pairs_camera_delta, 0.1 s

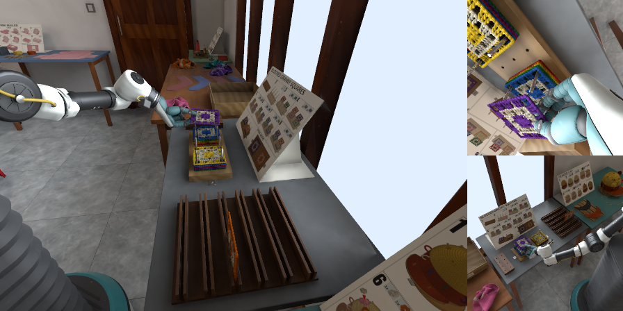R -150 -146 795, 90 -12 42, -15 82 56, 1, tips 15 38 125, 23 55 125, 6 53 125, -10 43 56, -22 42 51. Base. Camera 445, 3 -83 -56

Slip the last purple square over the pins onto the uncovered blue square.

position x=-2 y=+6 z=+7 rotation rx=-3.7 ry=-3.1 rz=-2.6 grip=-1 thumb thumb_x=+2 thumb_y=+15 thumb_z=-6 index index_x=-1 index_y=-6 index_z=-2 middle middle_x=+0 middle_y=-8 middle_z=-4 ring ring_x=+0 ring_y=-1 ring_z=+0 little little_x=+0 little_y=+0 little_z=+0 | base forward=+0 left=+0 turn_left=+0.0
